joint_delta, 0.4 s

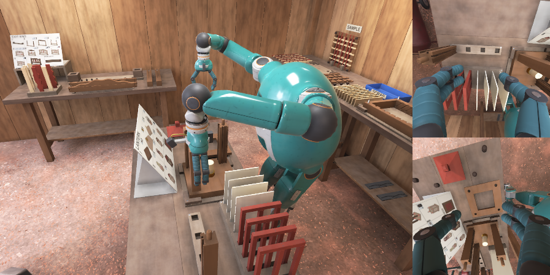R joints 89 90 -45 124 113 -102 -110, 357 -280 292, 0 1 -100, -99 15 0, 73, tips 0 -46 146, 12 45 146, -12 45 146. L joints 106 84 -77 83 -75 98 -66, 509 397 289, 0 0 -100, 0 -100 0, 63, tips 0 41 145, 12 -40 147, -12 -40 146. Torso joints 455. Base. Camera 599 964 766, -17 -83 -53, -98 20 -1

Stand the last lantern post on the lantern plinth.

R500500500500500500500501t500500499i500500500m500500500 L453521501359474495327500t500500500i500499500m500499500 B500500500
